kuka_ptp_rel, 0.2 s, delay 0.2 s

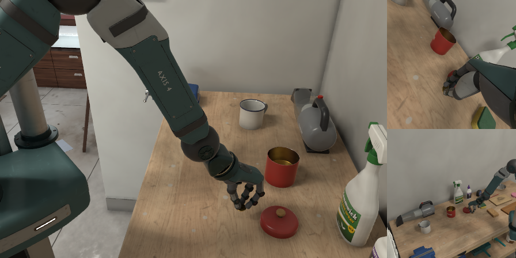R joints -67 39 115 -12 0, 255 510 854, 0 1 -100, 39 92 1, 5, tips 14 35 125, 24 51 126, 7 58 126. Torso joints 643. Camera 633 34 1434, -65 55 -53, 64 77 1

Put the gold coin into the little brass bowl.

PTP_REL {A1 -1.65, A2 -1.89, A3 -1.82, A4 -0.89, A5 0.01}
GRIP(0.0)
